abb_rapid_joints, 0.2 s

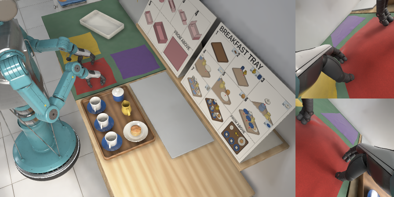R joints 14 14 -38 114 -9 -82 42, 434 -105 15, 1 0 -100, 100 -2 1, 50, tips 15 15 124, 21 79 126, 4 79 126. L joints 16 12 -39 112 -9 -81 41, 438 85 15, 2 0 -100, -100 2 -2, 51, tips 15 -14 125, 21 -79 126, 4 -80 125. Torso joints 311. Base. Camera 196 -1375 1392, 26 58 -77, 90 -43 -1
T_ROB_R: MoveAbsJ [14.2,14.1,-37.7,113.9,-8.9,-82.0,41.5], vmax, fine, tool0;
T_ROB_R: g_MoveTo 49.5;
T_ROB_R: Set_thumb [15.1,14.6,124.4];
T_ROB_R: Set_index [21.1,79.2,125.5];
T_ROB_R: Set_middle [4.0,79.2,125.7];
T_ROB_L: MoveAbsJ [15.8,12.1,-39.5,111.7,-9.3,-81.4,40.6], vmax, fine, tool0;
T_ROB_L: g_MoveTo 50.6;
T_ROB_L: Set_thumb [14.9,-13.9,124.5];
T_ROB_L: Set_index [21.3,-79.1,125.7];
T_ROB_L: Set_middle [4.1,-79.8,125.4];
Set_torso [311.4];
Set_base [0.0,0.0,0.0];

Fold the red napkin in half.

T_ROB_R: MoveAbsJ [14.1,14.1,-37.7,113.2,-9.0,-81.3,41.6], vmax, fine, tool0;
T_ROB_R: g_MoveTo 49.3;
T_ROB_R: Set_thumb [14.9,14.6,124.4];
T_ROB_R: Set_index [21.2,78.6,125.5];
T_ROB_R: Set_middle [4.0,78.9,125.7];
T_ROB_L: MoveAbsJ [15.7,12.1,-39.5,111.1,-9.4,-80.8,40.7], vmax, fine, tool0;
T_ROB_L: g_MoveTo 50.4;
T_ROB_L: Set_thumb [15.0,-13.7,124.7];
T_ROB_L: Set_index [21.4,-78.7,125.6];
T_ROB_L: Set_middle [4.1,-79.6,124.7];
Set_base [0.0,-0.2,0.0];
